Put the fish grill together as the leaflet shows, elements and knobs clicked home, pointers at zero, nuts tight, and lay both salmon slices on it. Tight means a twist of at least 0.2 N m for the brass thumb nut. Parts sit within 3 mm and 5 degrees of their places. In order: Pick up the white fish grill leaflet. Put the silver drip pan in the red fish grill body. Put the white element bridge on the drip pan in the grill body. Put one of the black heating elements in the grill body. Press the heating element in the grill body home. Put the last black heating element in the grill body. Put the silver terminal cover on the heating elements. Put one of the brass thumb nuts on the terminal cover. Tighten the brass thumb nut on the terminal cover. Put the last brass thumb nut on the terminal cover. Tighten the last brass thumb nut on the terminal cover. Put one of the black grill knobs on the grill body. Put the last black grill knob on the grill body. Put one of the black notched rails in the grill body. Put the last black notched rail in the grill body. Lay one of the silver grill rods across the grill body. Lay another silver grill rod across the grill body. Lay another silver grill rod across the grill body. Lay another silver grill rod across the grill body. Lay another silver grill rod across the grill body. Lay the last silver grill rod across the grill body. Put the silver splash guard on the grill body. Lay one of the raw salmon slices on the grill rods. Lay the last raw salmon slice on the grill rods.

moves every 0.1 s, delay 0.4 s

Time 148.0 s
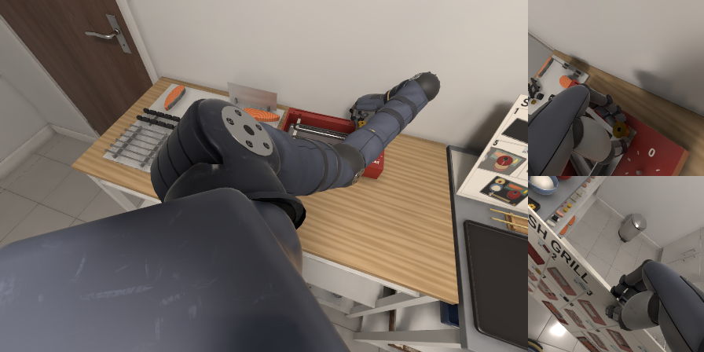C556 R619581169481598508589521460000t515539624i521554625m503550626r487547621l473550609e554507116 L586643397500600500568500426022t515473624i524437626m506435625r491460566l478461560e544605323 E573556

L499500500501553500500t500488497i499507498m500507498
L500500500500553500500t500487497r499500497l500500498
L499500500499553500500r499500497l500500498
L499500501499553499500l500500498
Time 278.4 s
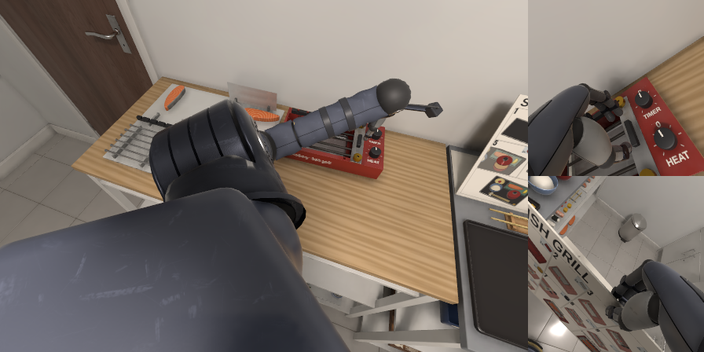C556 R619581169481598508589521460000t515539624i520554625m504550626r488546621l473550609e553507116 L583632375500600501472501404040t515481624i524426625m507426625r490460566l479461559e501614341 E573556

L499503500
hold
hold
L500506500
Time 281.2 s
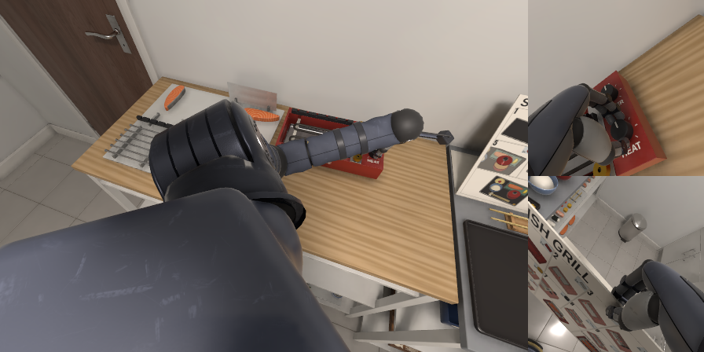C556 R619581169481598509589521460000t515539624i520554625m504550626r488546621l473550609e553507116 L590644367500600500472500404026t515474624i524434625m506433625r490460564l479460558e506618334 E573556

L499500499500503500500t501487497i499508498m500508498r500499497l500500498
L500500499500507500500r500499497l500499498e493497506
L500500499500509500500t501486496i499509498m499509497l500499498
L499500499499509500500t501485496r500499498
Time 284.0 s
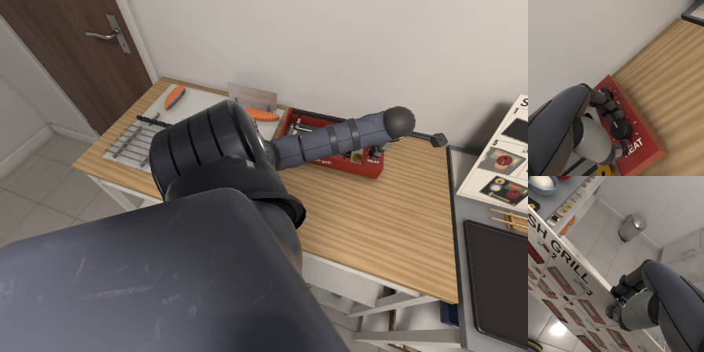C556 R619581169481598509589521460000t515539624i521554625m504550626r487546621l473550609e553507116 L590644367500600500458500409030t515476624i524431626m507431626r490460566l478461559e501617337 E573556

Lt502483495i499509497m499509496
Li499509498r500500497
Ri499491497r501498499 Lt501484496i499509498m500509497r500500497l501499498
Ll501499498
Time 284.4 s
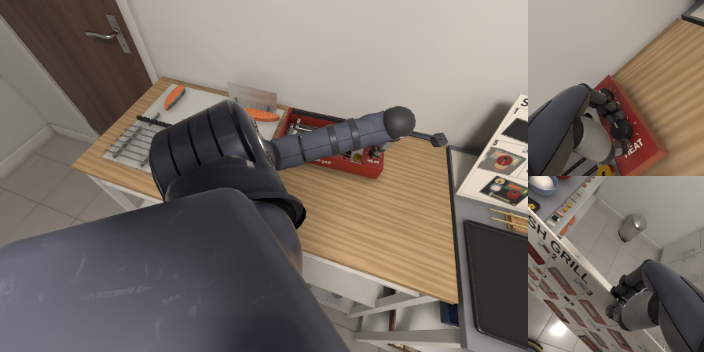C556 R619581169481598508589521460000t515539624i521554625m504550626r487546621l473550609e553507116 L590644367500600500458500409027t515475624i524433625m506433626r490460566l478461559e501617337 E573556

Lr500500497l500500498
Lr500500497l500500498
hold
L500500500500502500500r500499498l500499498
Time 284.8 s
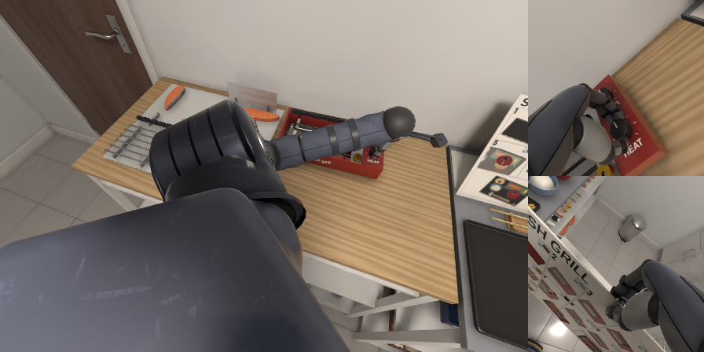C556 R619581169481598509589521460000t515539624i521554625m504550626r487546621l473550609e553507116 L590644367500600500458500409025t515473624i524434625m506433625r490460562l479461556e501617337 E573556

L500500500500506500500
L499500500500509500500
L500500499500510500500r499499499l500499499
L500500499500508500500
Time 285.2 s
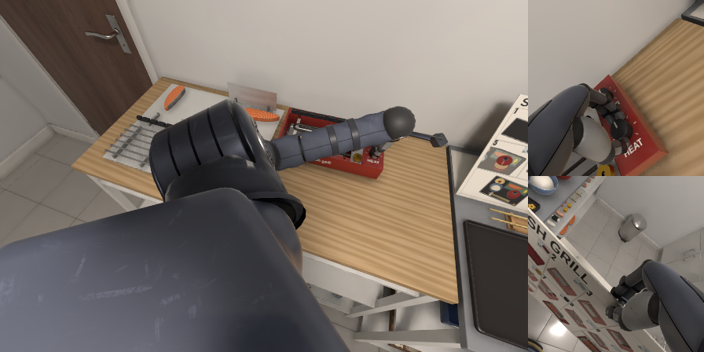C556 R619581169481598509589521460000t515539624i521554625m504550626r487546621l473550609e553507116 L590644367500600500458500409025t515473624i524434626m506433625r491460559l479460553e501617337 E573556

L500500499500505500500
Lt499491498i499505499m500504499
Lt500499500i500501500m500501500
L500501500t500502500i500499500m500499500r501500500
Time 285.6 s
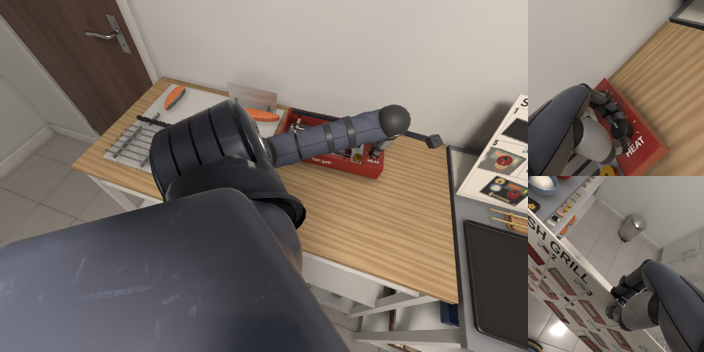C556 R619581169481598509589521460000t515539624i521554625m504550626r487546621l473550609e553507116 L590644367500600500448500415025t517474624i524434626m506434625r490459557l479459552e499616339 E573556

Lt500503500i500498500m500498500
Lt500503500i500496500m500496500
Lt499506500i500492500m500493500r500501502l500501501
Lt499504500i500494500r499501504l500500503
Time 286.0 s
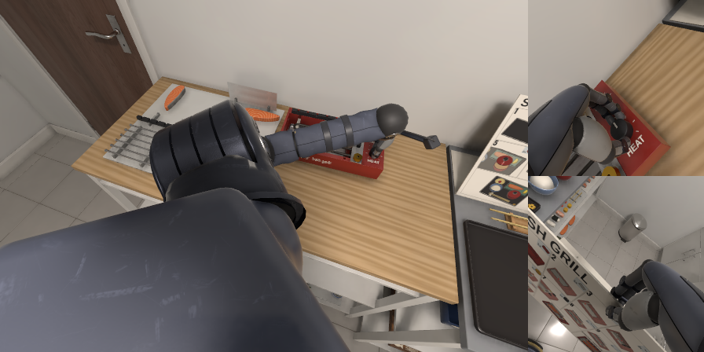C556 R619581169481598509589521460000t515539624i521554625m504550626r487546621l473550609e553507116 L590644367500600500444500417026t517474624i524433626m506433626r490459557l478458551e498616339 E573556

Ll500501504
Lr500500506
Lt499500500m501500500l501502504
Lr500500504l501501504
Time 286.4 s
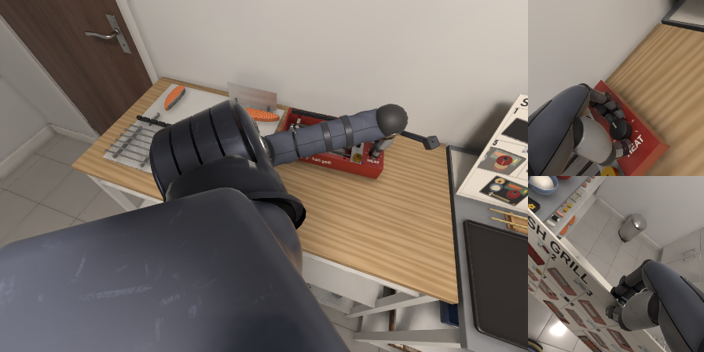C556 R619581169481598509589521460000t515539624i521554625m504550626r487546621l473550609e553507116 L590644367499600500444500417034t517478624i524429626m506429626r491459557l478459551e498616339 E573556

Ll501501503
Ll500500502
hold
L499498500
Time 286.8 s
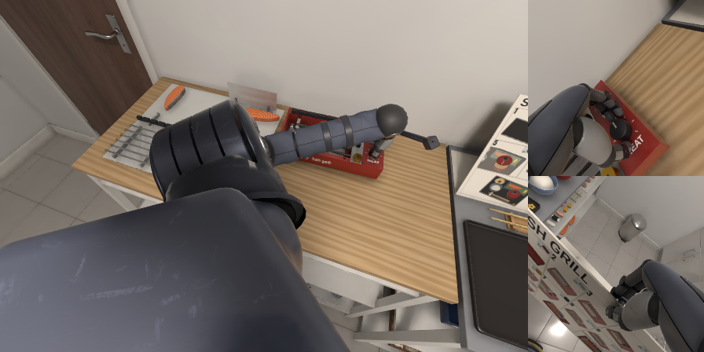C556 R619581169481598509589521460000t515539624i521554625m504550626r487546621l473550609e553507116 L590644367499600500444500417040t515481624i524425626m506425626r490460564l479460557e498616339 E573556

L499493500
L499488500t500495500i499507499m500506499
L497483501
L488481503499499500500i500506500m500506500
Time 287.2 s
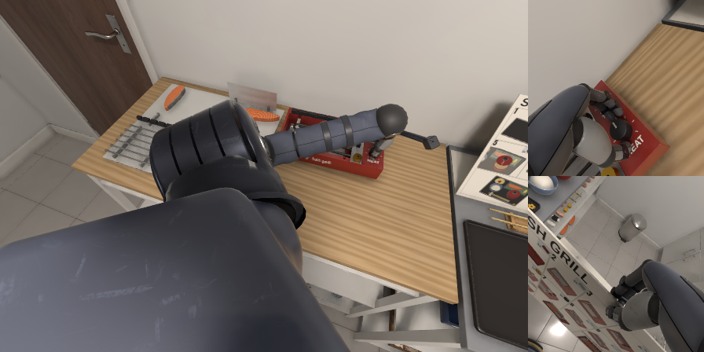C556 R619581169481598509589521460000t515539624i521554625m504550626r487546621l473550609e553507116 L590644367499600500444500417040t515481624i524425626m507425626r490460566l479461559e498616339 E573556

L472485506t500496500i500504500m500505500
L458491510500499500500t500496500
L450498512500498500500t500499500i500501500m500501500
L446502513500498500500t500494498i500504499m500503499l500500499
